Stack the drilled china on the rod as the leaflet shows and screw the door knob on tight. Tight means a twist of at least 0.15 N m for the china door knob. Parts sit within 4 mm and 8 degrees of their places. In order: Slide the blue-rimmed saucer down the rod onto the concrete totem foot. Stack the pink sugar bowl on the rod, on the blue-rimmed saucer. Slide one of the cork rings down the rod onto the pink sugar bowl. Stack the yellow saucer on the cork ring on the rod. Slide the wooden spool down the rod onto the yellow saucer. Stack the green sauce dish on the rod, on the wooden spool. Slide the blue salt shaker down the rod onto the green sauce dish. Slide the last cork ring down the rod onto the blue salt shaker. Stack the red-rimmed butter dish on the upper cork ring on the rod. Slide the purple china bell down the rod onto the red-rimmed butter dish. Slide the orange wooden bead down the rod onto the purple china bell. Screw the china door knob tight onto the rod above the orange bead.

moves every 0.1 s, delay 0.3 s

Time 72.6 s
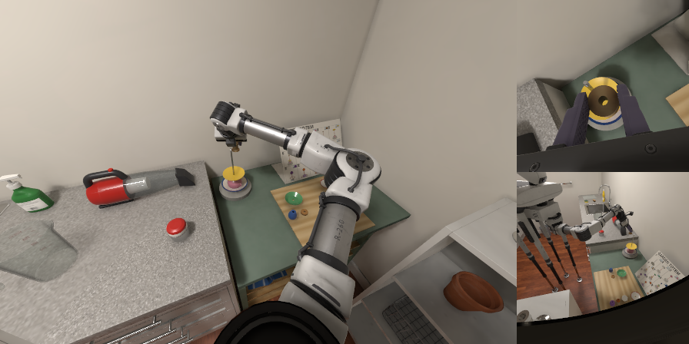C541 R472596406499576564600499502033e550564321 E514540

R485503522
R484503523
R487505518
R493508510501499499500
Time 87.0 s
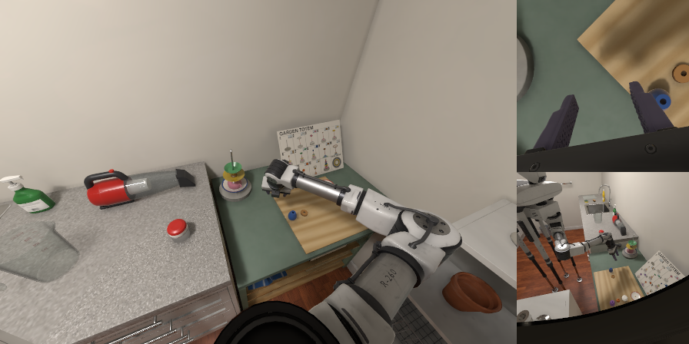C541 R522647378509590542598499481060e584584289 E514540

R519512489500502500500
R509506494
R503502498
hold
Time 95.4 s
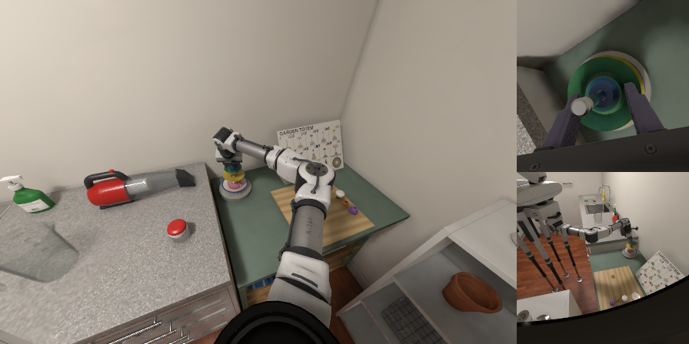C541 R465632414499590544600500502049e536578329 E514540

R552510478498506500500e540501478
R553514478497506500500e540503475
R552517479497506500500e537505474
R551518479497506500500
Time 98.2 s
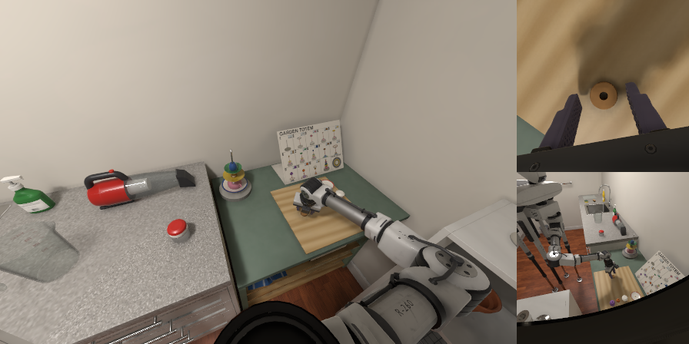C541 R553670376512595530594499466052e588593280 E514540

R500501500500500500460
R500500500500500500466
hold
hold
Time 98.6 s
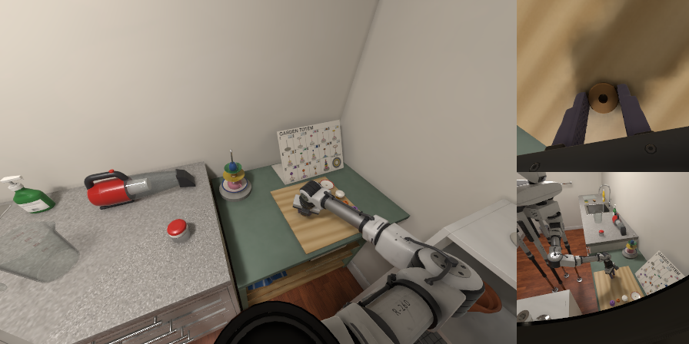C541 R553673376512595530594499466033e587595280 E514540

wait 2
R500492500
R499482501
R496471502
R490466505500499500500
R477465510500497500500e496479514
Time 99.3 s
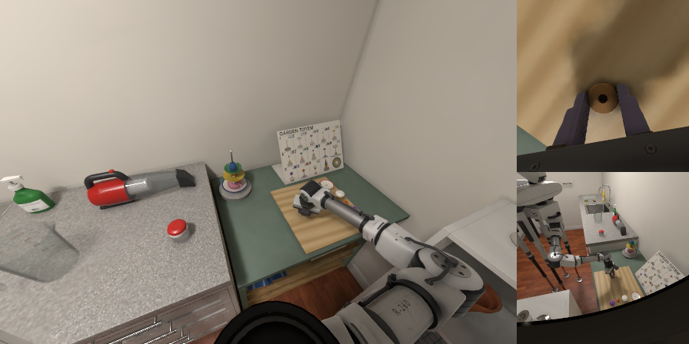C541 R553672376512595530594499466033e587595280 E514540

R466468515500495500500
R459470518500495500500
R458471519500495500500
R458470519500494500500
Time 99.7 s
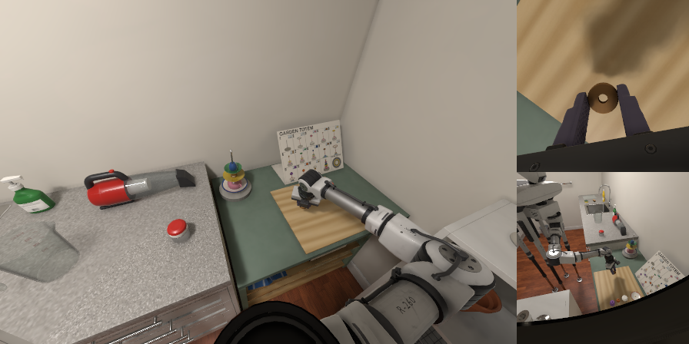C541 R546657378511595530595499469033e586586285 E514540

R459471519500494500500
R458472518500495500500e480485528
R458471519500495500500e477482529
R458470519500494500500
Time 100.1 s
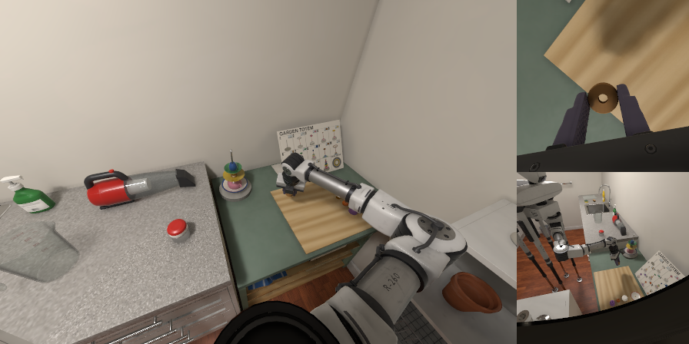C541 R531646385509595531597499475033e580583294 E514540

R458470519501494500500
R458472518501495500500
R458471519500495500500
R458471519500495500500e467484525
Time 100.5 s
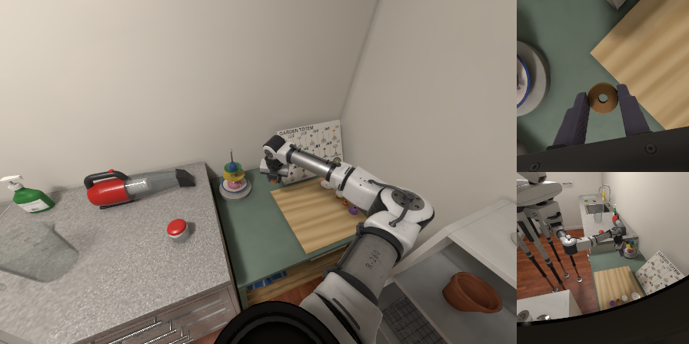C541 R511633393506595532599499484033e568575309 E514540

R458471518500495500500e466484523
R458471518501495500500e466487521
R458471518500494501500e464488520
R460473518500494500500e462486518
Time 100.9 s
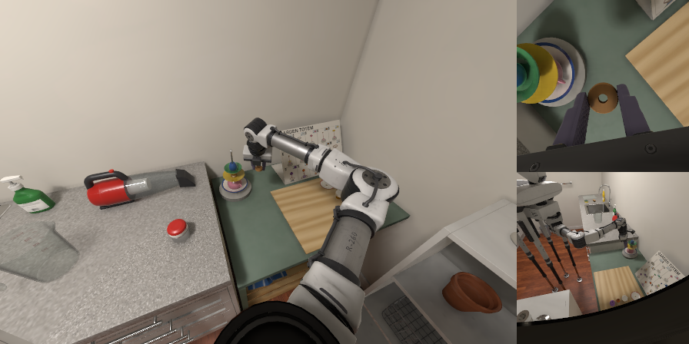C541 R496622399505595532600498491033e558571317 E514540

R463474517501495500500
R471480513501497500500
R480486509500498500500
R490493504
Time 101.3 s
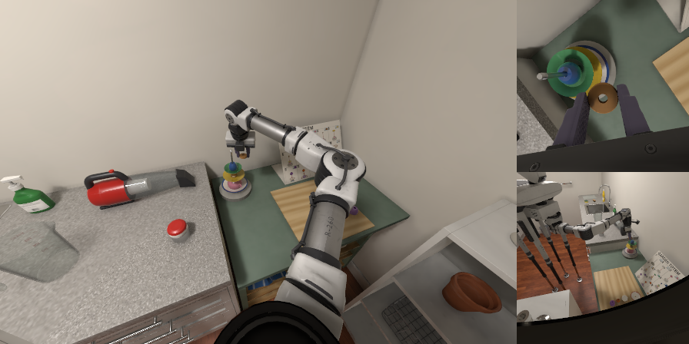C541 R476609407502595532600498499033e539564326 E514540

hold
hold
hold
hold
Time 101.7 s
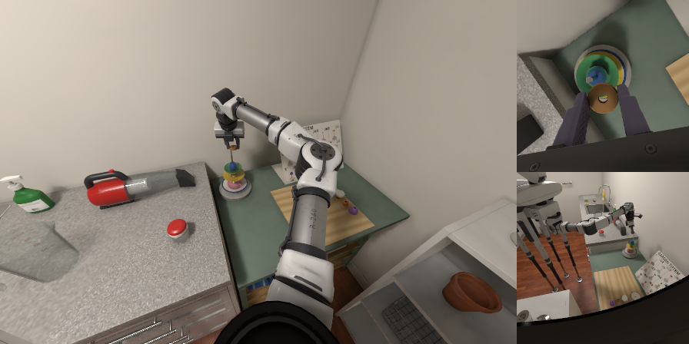C541 R469604410501595532600499502033e533563328 E514540

R495502508
R490504515
R489508515
R493511510
R498510505
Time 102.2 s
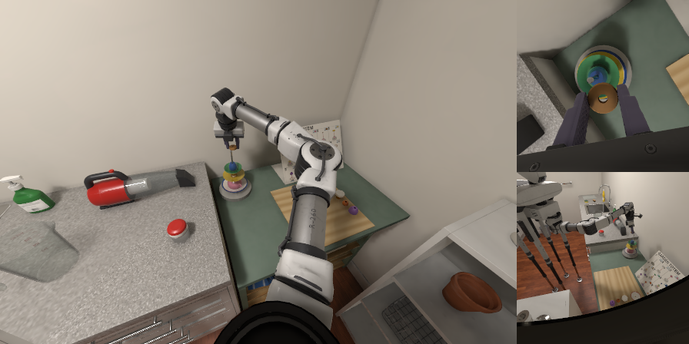C541 R468604411501595532600499502033e532563329 E514540

R499508501
R499507500
R500509500
R500514500
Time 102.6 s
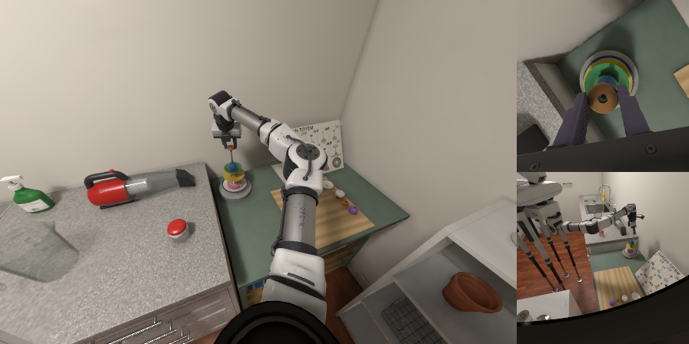C541 R465608415501595532600499502033e526566331 E514540

R500520500e503506500
R500527500
R500531500
R500529500
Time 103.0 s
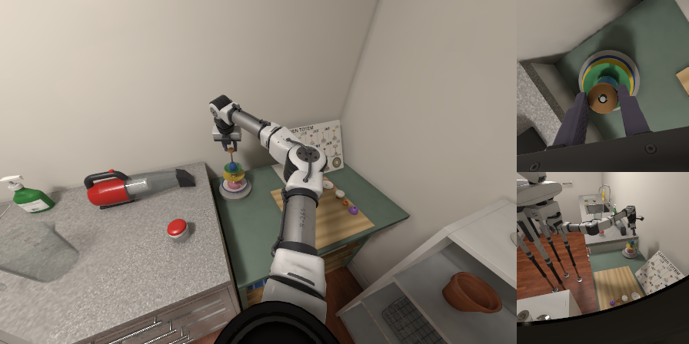C541 R465613415501595532600499502033e527569331 E514540

R500522500
R500514500
R500510499
R501505500
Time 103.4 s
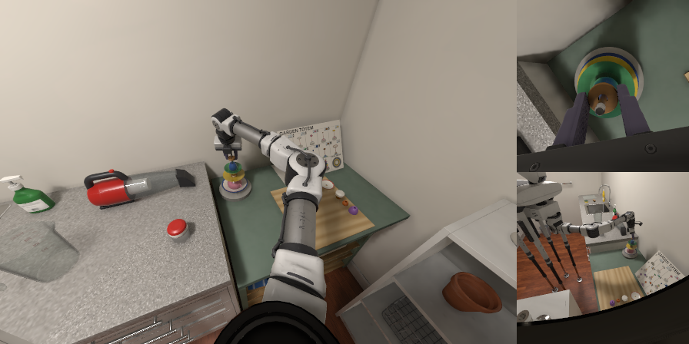C541 R465623415501595532600499502033e528573331 E514540

hold
R500500500
hold
R500500500500499500510
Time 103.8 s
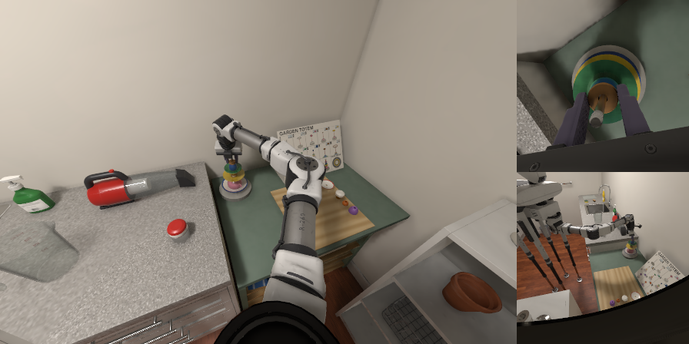C541 R465628415501595532600499502033e529576331 E514540

R500500500
R500500500500500500500
hold
hold
hold
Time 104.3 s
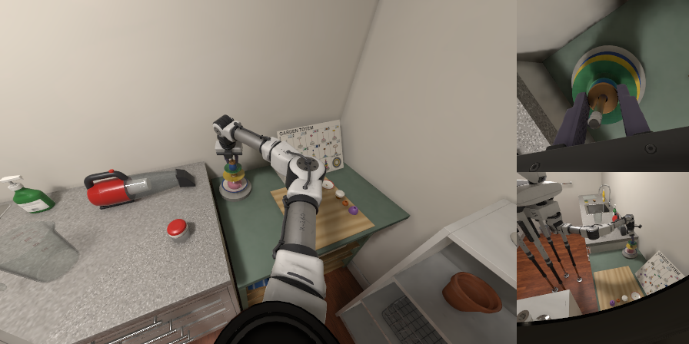C541 R465628415500595532600499503033e529576332 E514540

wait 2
R500493493
R502486485500500500540e514490494
R514485478501501500540e526487490
R528490477502503500540e535490486
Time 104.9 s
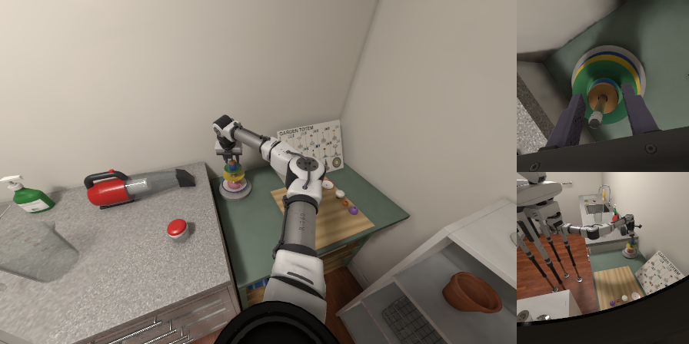C541 R465628415501595532600499502043e529576332 E514540

R542498481502504500540e542495481
R550505485503505499540
R554509488503506499538
R554511489503506499500
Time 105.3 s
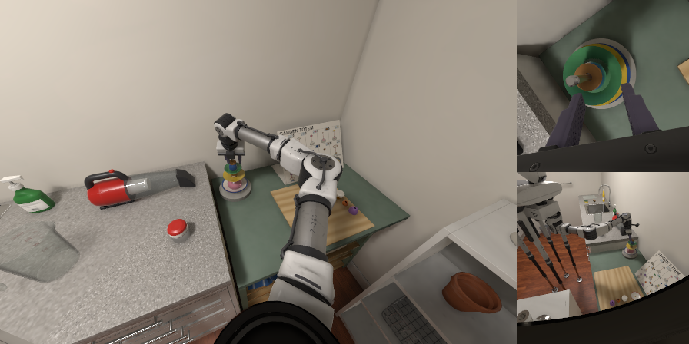C541 R473623407501594535600499500049e543571326 E514540

R555511492503505499500e536503474
R555512493503505499500e533504474
R554512495503506499500e530506474
R554513497503506499500e527506474
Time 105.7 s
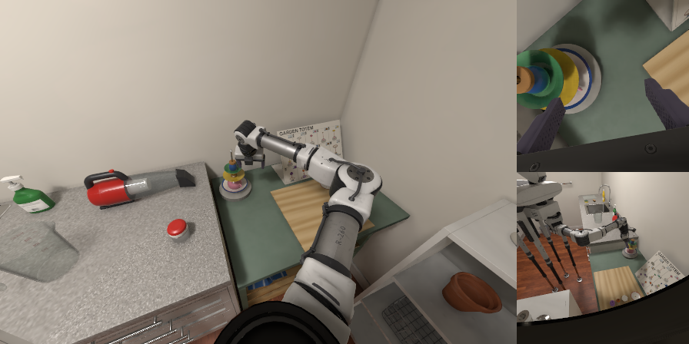C541 R492626403505592538600498493095e556573319 E514540

R554515499503506499500e524507475
R554515501503506499500e520509478
R553516503503505499500e518511479
R553517505504505499500e516511480
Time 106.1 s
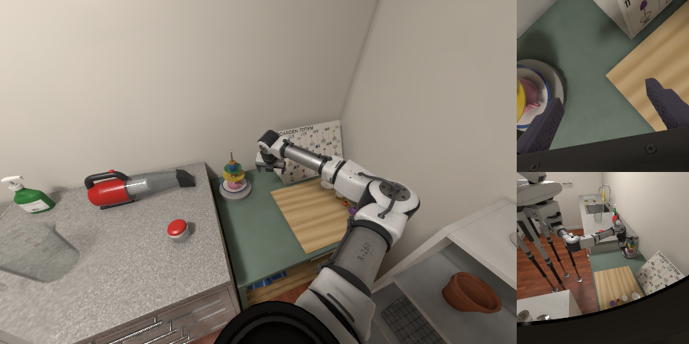C541 R515631401509590542599497485095e569575308 E514540

R553518507504506499500e512512485
R552519508503506499500e510512487
R552519511503506499500
R551519513504506499500
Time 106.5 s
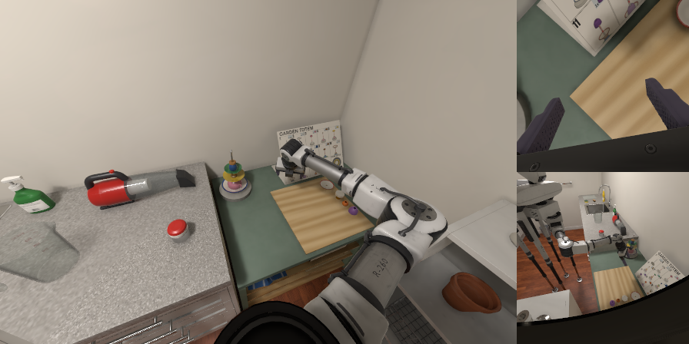C541 R539639403514588546597497476095e578581298 E514540

R550519515504506499500
R549520516504505499500
R548522518504505499500e496513504
R546522519504505499500
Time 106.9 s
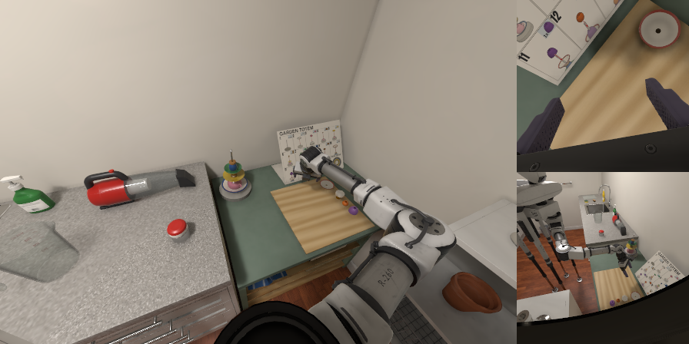C541 R558645408518586548595497469095e580585295 E514540

R543521520503505499500
R539519519503505499500
R530515516503504499500
R521510511
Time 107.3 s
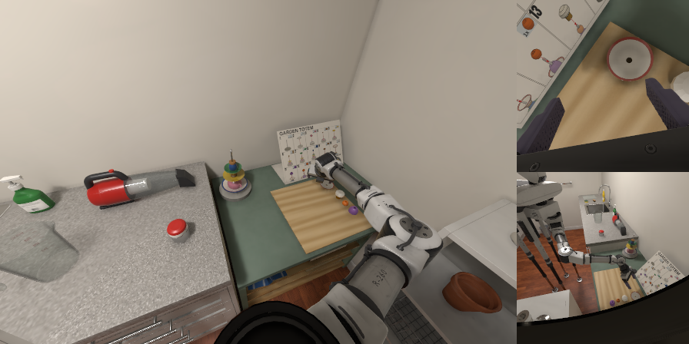C541 R580655417523583551592499461095e577592298 E514540

R511505506501501499500
hold
hold
hold
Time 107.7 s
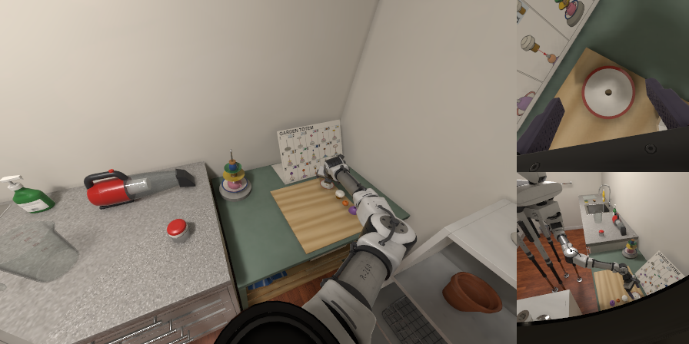C541 R592661422526581552590499457095e573597303 E514540

R501509503
R502518505
R501524506
R501522504500500500460
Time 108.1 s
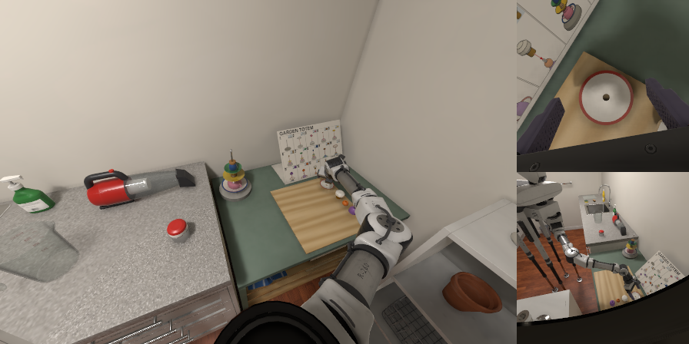C541 R592661423526581552590499457095e572597303 E514540

R501514502501500500460
R500506500501501500460
hold
R500501500
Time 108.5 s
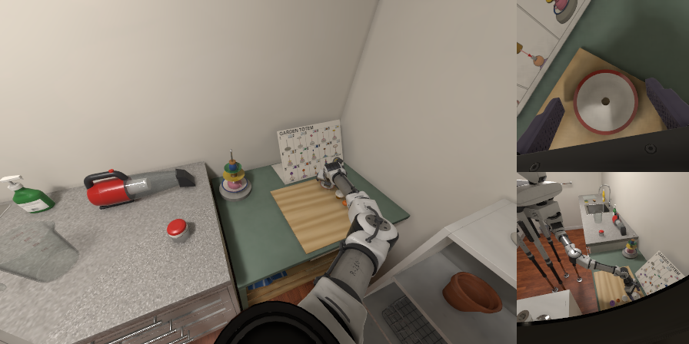C541 R593670425526581552590499457095e568602306 E514540

R501500500499499500460
R500500500500499500490
R500500500500500500490
R500500500500500500490
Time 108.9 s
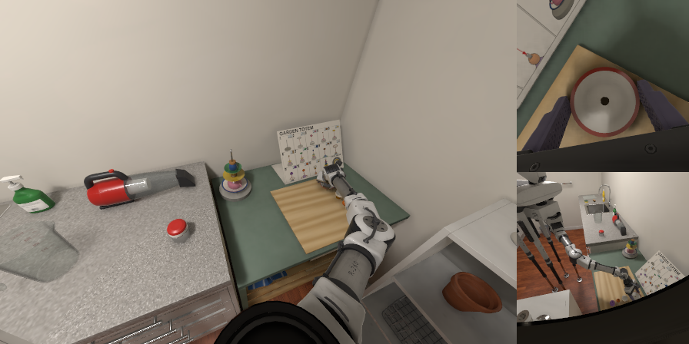C541 R593671425527581553590499456075e568602306 E514540

hold
hold
hold
hold
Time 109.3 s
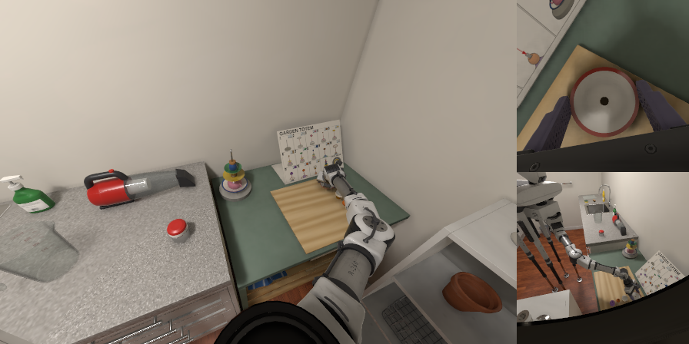C541 R593671425526581552590499457074e568602306 E514540

R500492500
R499482500
R494471499e509481495
R486465498500499500500
R472467496500497500500
R459472494500495500500
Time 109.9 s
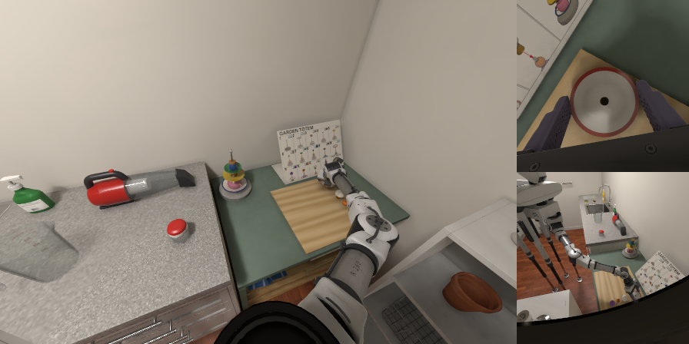C541 R592664425526581553590499457074e570599305 E514540

R452475493500494500500
R450476493499494501500e506482495
R450476493499494501500
R450476493500494500500
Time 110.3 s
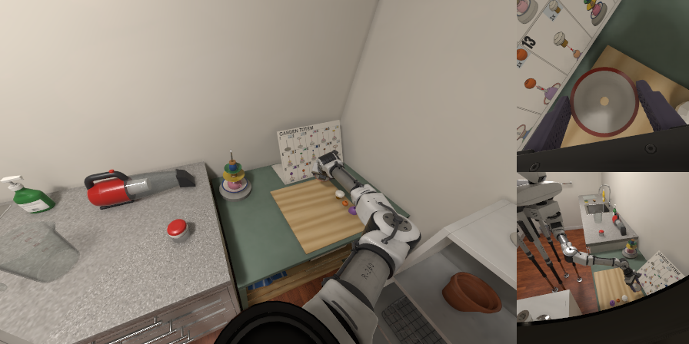C541 R580653422524581554592499461074e574593302 E514540

R450476493500494500500
R450476493500494500500
R449477493499494501500
R450477493500494500500e494484508
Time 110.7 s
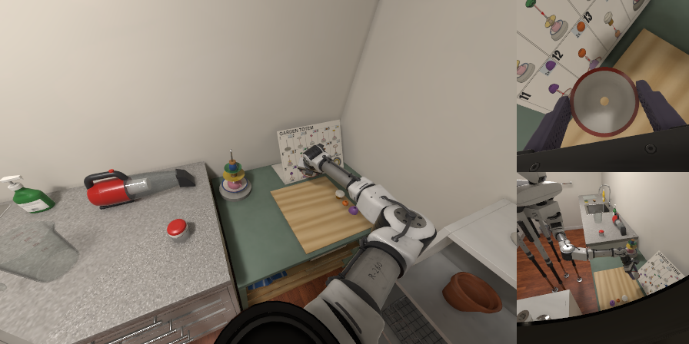C541 R557642418519581556595499470074e576585300 E514540

R450476493500495500500e493482508
R450476492500495500500
R450477492499494501500
R451475493500494500500
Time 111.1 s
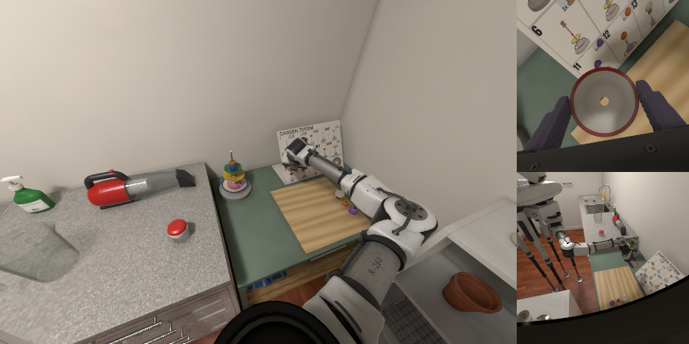C541 R536633415515581557597499477074e574579303 E514540

R450476493500494500500
R450476493500494500500e484485515
R450476493500494500500e483485515
R450476492500494500500e481484515
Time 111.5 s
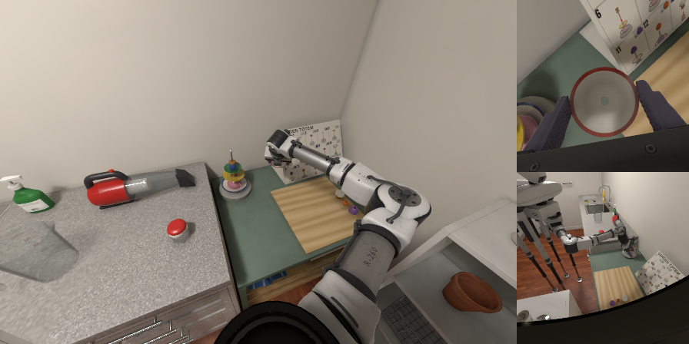C541 R518624411510581558599499484074e571575306 E514540

R450476492500494500500e480486515
R451477493500495500500e478485515
R453477493500495501500
R456479493500495500500
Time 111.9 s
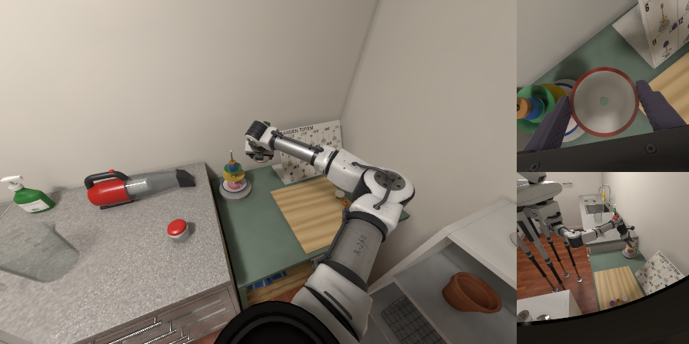C541 R498614408505581559600499493074e564569312 E514540

R465483495500496500500
R476488497500497500500
R489494499
R496498499
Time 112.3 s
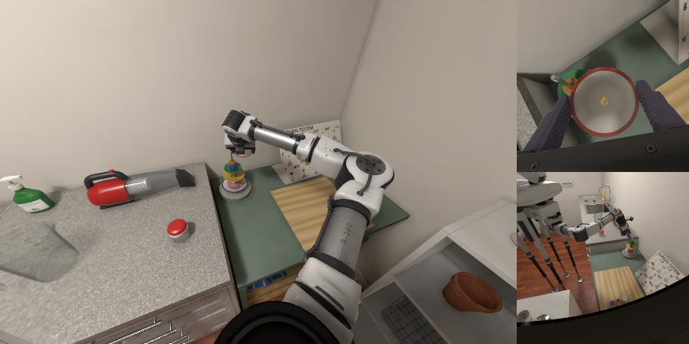C541 R477604404501581559600499500074e553563319 E514540

R500500500
hold
hold
hold
R494501509
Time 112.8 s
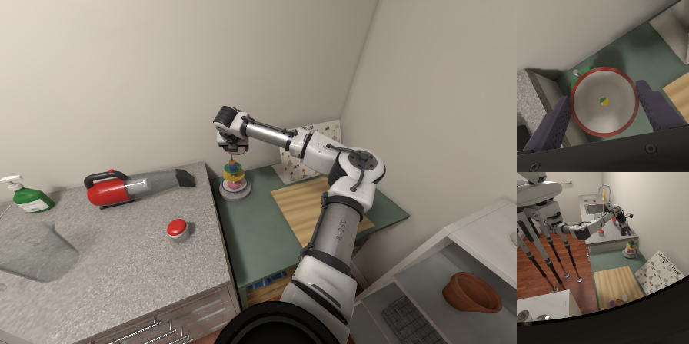C541 R474602404500581559600499502074e551562320 E514540

R488502518
R482502525
R481503527
R484505521e478502511
R490509514
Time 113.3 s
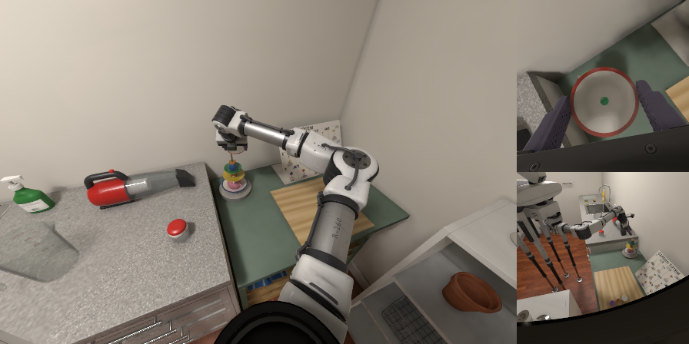C541 R471603408500581559600499502074e545564324 E514540

R496509506
R499508502
R499507500
R500509500
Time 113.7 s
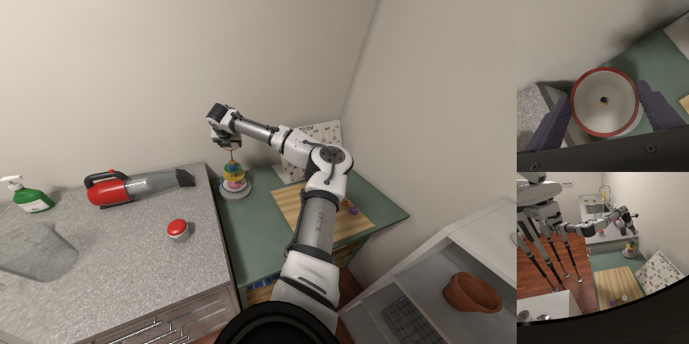C541 R465606416500581559600499502074e538565327 E514540

R500517500
R500525500
R500530500
R500530500e503512500
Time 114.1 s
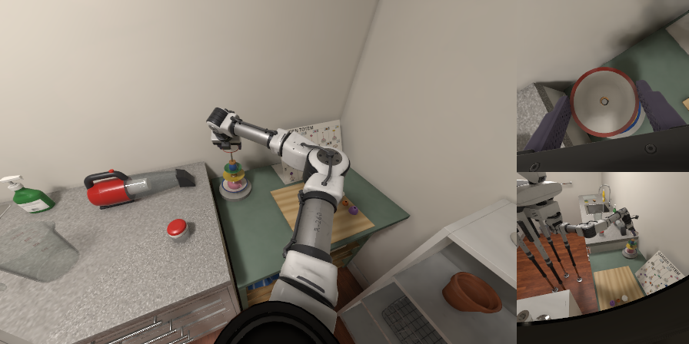C541 R465609416500581559600499502074e538568327 E514540

R500524500
R500515499
R500507499
hold
